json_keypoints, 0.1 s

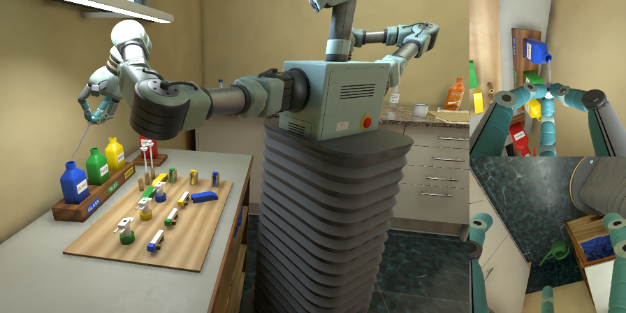R 307 -388 312, 0 0 -100, 0 100 0, 142, tips 0 -82 147, 71 41 147, -71 41 147. L 269 653 314, 37 44 -82, -9 89 44, 6, tips 0 12 146, 9 -5 146, -10 -6 146. Base. Camera -569 703 494, 80 -48 -36, -51 -86 2
{"right": {"points": [306.7, -387.8, 431.6, 306.4, -468.7, 311.6, 306.6, -306.6, 311.7], "thumb": [0.0, -81.8, 146.7], "index": [70.7, 40.8, 146.7], "middle": [-70.7, 40.8, 146.7]}, "left": {"points": [225.1, 599.6, 411.9, 267.8, 664.5, 319.5, 270.2, 641.0, 307.8], "thumb": [0.0, 11.9, 146.4], "index": [8.7, -4.9, 146.2], "middle": [-10.1, -5.8, 146.0]}, "base": [0.0, 0.0, 0.000]}

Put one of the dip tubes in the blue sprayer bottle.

{"right": {"points": [306.3, -387.9, 431.8, 306.1, -468.8, 311.6, 306.3, -306.7, 311.9]}, "left": {"points": [225.6, 600.7, 409.4, 268.5, 662.8, 315.6, 270.4, 645.0, 306.8], "thumb": [0.0, 1.4, 141.1], "index": [-4.3, 2.3, 137.8], "middle": [2.7, 1.2, 139.0]}, "base": [0.0, 0.2, 0.000]}
